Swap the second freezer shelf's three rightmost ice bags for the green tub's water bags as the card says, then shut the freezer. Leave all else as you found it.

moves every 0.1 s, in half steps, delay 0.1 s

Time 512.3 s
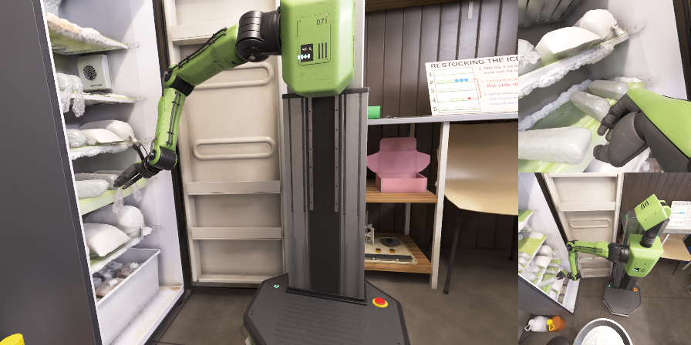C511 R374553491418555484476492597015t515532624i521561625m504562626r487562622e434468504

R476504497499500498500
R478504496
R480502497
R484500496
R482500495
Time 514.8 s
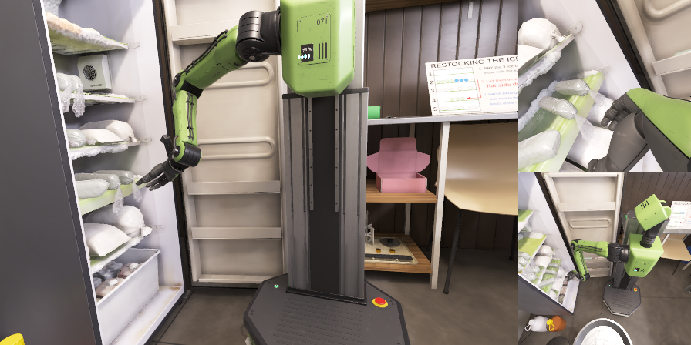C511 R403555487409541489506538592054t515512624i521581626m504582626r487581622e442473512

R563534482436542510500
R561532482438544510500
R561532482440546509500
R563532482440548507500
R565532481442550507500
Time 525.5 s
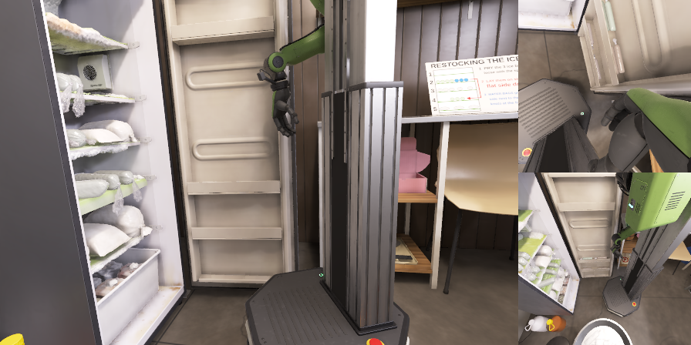C511 R534512496544575451476562574054t515512624i521581626m504582626r487581622e582423510

B499500409
B499500410
B500500411
B501500413
B500500415
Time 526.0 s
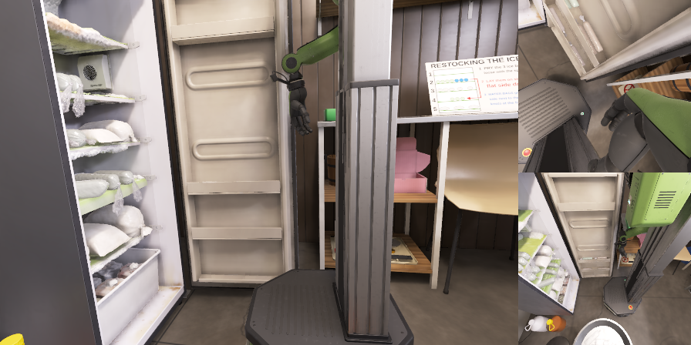C511 R545512499528575441498562578054t515512624i521581626m504582626r487581622e597423497

B500500417
B500500419
B500500422
B500500426
B500500429
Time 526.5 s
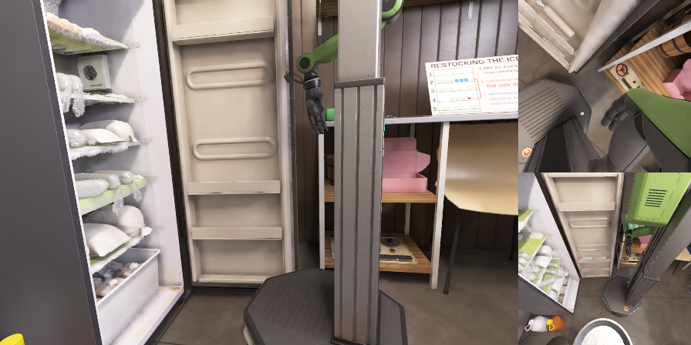C511 R556512498510575435520562576054t515512624i521581626m504582626r487581622e605423481

B500500433
B500500436
B500500441
B500500445
B500500450
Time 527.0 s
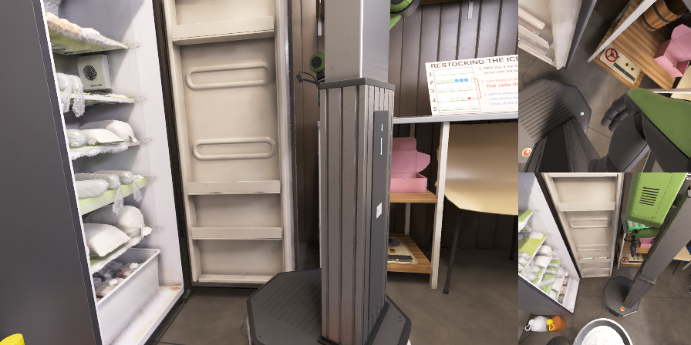C511 R565512495494575435538562568054t515512624i521581626m504582626r487581622e609423468

B500500454
B500500459
B500500464
B500500470
B500500475
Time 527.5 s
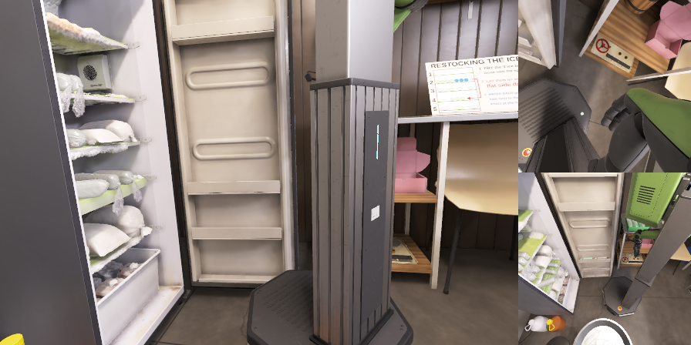C511 R570512492486575436546562563054t515512624i521581626m504582626r487581622e609423459

B500500481
B500500486
B500500492
hold
hold
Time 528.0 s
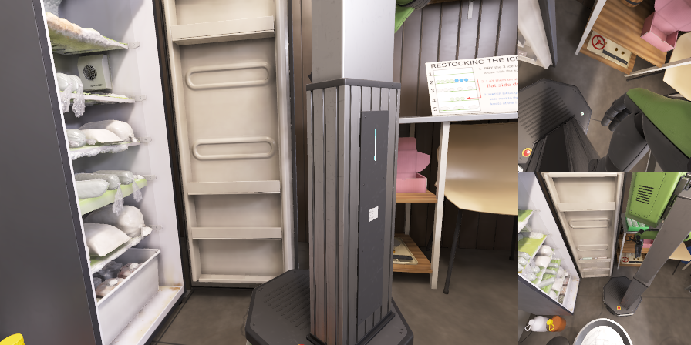C511 R571512491483575437549562561054t515512624i521581626m504582626r487581622e609423456

hold
E504501
E522506
E549513
E570519
E572519
E551514
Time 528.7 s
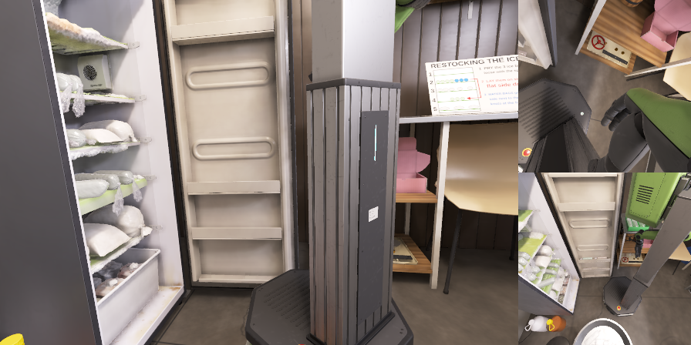C511 R571512491483575437549562561054t515512624i521581626m504582626r487581622e609423456

hold
hold
hold
hold
hold
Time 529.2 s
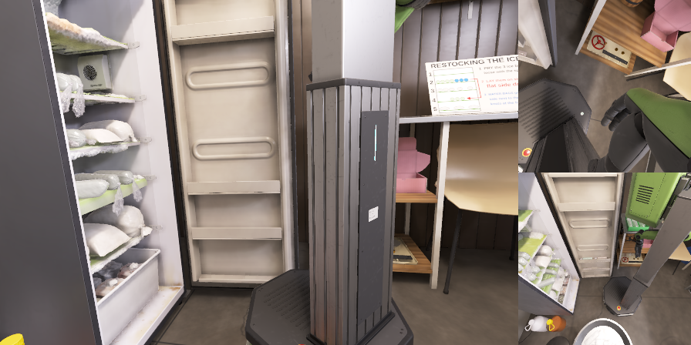C511 R571512491483575437549562561054t515512624i521581626m504582626r487581622e609423456

hold
R512492530504504495500
R523482563509508488500
R532476585515510485500
R535474595515512482500
R536472597517512481500
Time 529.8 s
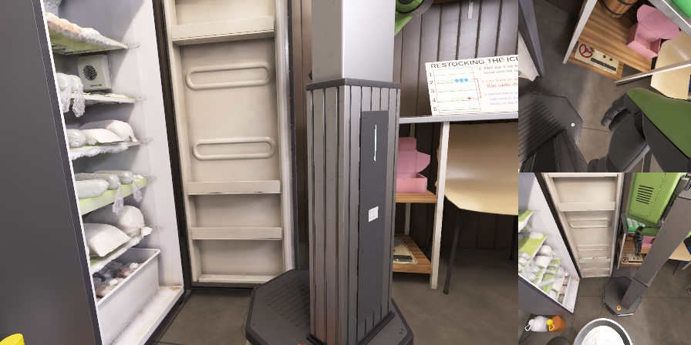C511 R578507509488583446560549563054t515512624i521581626m504582626r487581622e615425467

R536470597519514480500
R537470596522516481500
R537470596522516481500
R537470596522516481500
R537468596524518482500
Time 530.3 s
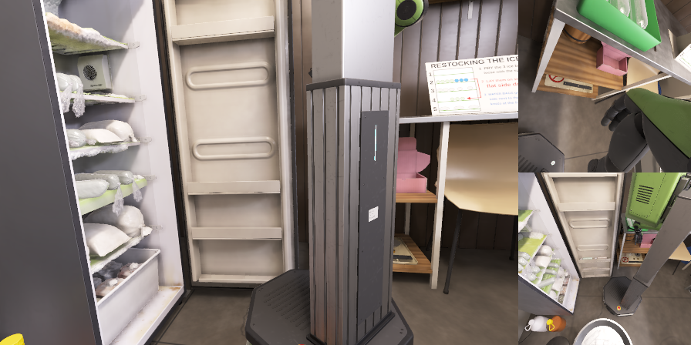C511 R587500535496593464576526560054t515512624i521581626m504582626r487581622e622427487

R536468594524520482500
R538466593525520484500
R536466594528522484500
R538468593528524484500
R538468593529524486500
